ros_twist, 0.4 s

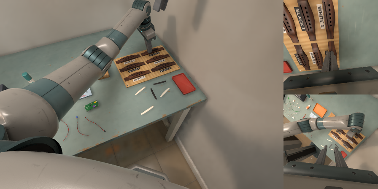R 654 119 370, -24 20 -95, 90 -31 -29, 30. L 817 186 31, 15 -15 -98, 72 69 0, 2. Camera 125 22 634, 52 16 -84, 29 -96 0

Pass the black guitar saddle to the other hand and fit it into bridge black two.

right_twist: {linear: {x: 0.000, y: 0.000, z: 0.000}, angular: {x: 0.00, y: 0.00, z: 0.00}}
right_gripper: {position: 0.030}
left_twist: {linear: {x: 0.003, y: -0.002, z: -0.008}, angular: {x: 0.06, y: 0.07, z: 0.00}}
left_gripper: {position: 0.000}
